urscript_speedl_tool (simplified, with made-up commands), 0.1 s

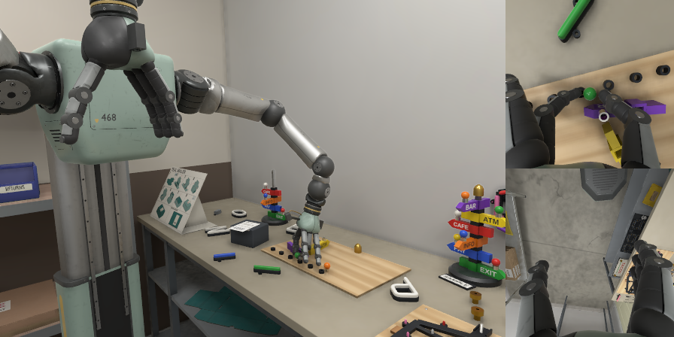R -181 -1 471, 0 100 0, 63 0 78, 126, tips 0 -75 145, 23 74 147, 0 74 147, -23 74 147. L 140 448 1097, -34 94 -9, -27 -1 96, 26, tips 0 23 145, 23 -102 130, 0 -21 147, -23 -103 129. Base. Camera 485, -1 13 99, 100 4 0

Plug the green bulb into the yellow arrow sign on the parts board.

right: speedl(in_tool([0.000, 0.000, 0.000, 0.00, 0.00, 0.00]), a=5)
right: rq_move(0)
right: set_thumb([0.000, 0.000, 0.000])
right: set_index([0.000, 0.000, 0.000])
right: set_middle([0.000, 0.000, 0.000])
right: set_ring([0.000, 0.000, 0.000])
left: speedl(in_tool([0.000, 0.000, 0.000, 0.00, 0.00, 0.00]), a=5)
left: rq_move(222)
left: set_thumb([0.000, -0.012, 0.000])
left: set_index([0.000, 0.000, 0.000])
left: set_middle([0.000, 0.013, 0.000])
left: set_ring([0.000, 0.000, 0.000])
set_base([0.000, 0.000, 0.00])
